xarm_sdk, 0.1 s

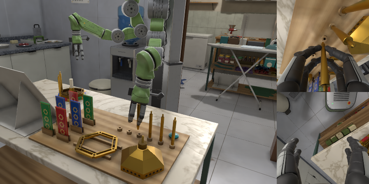R 451 -283 1001, 0 0 -100, 0 100 0, 126, tips 18 -74 147, 18 74 147, -18 74 147, -18 -74 147. L 393 599 906, 16 -7 -98, 40 92 1, 6, tips 18 11 146, 18 -10 146, -18 -6 145, -18 4 145. Base. Camera 716 1288 1315, -41 -84 -35, -90 43 3
right.set_servo_cartesian([451.2, -283.0, 1001.2, -179.9, -0.1, 180.0])
right.set_gripper_position(850)
right.move_thumb(18.4, -73.8, 146.7)
right.move_index(18.4, 73.7, 146.7)
right.move_middle(-18.4, 73.7, 146.7)
right.move_ring(-18.4, -73.6, 146.7)
left.set_servo_cartesian([393.3, 599.4, 906.0, 179.6, 10.2, 156.3])
left.set_gripper_position(38)
left.move_thumb(18.0, 11.5, 146.4)
left.move_index(18.4, -10.1, 146.2)
left.move_middle(-18.4, -5.9, 145.4)
left.move_ring(-18.4, 4.4, 145.4)
base.move(0.0, 0.0, 0.0)

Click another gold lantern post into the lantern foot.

right.set_servo_cartesian([451.2, -283.3, 1001.1, -180.0, -0.1, 180.0])
left.set_servo_cartesian([402.9, 560.6, 921.9, 180.2, 10.4, 156.9])
left.set_gripper_position(0)
left.move_thumb(18.0, -8.5, 135.4)
left.move_index(18.4, 17.9, 130.2)
left.move_middle(-18.4, 20.1, 129.4)
left.move_ring(-18.4, -21.6, 129.4)
base.move(-0.1, 0.0, 0.0)
